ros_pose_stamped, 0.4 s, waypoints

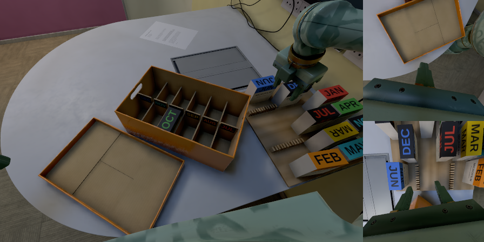R 443 -399 174, 5 -24 -97, -96 -27 2, 56. L 338 325 224, -8 -25 -97, -95 -27 14, 0. Base. Head -11 57. Camera 161 -14 545, 53 -11 -84, -20 -98 0
right_pose: {position: {x: 0.4431, y: -0.3995, z: 0.1741}, orientation: {x: 0.793, y: -0.597, z: 0.090, w: 0.081}}
right_gripper: {position: 0.0562}
left_pose: {position: {x: 0.3384, y: 0.3250, z: 0.2244}, orientation: {x: 0.795, y: -0.592, z: 0.043, w: 0.122}}
left_gripper: {position: 0.0000}
base: {forward: 0.0000, left: 0.0000, turn_left: 0.000}
head: {pan: -0.199, tilt: 1.001}

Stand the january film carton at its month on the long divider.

right_pose: {position: {x: 0.4442, y: -0.5567, z: 0.1455}, orientation: {x: 0.731, y: -0.664, z: 0.116, w: 0.104}}
left_pose: {position: {x: 0.3385, y: 0.3251, z: 0.2243}, orientation: {x: 0.795, y: -0.592, z: 0.043, w: 0.122}}
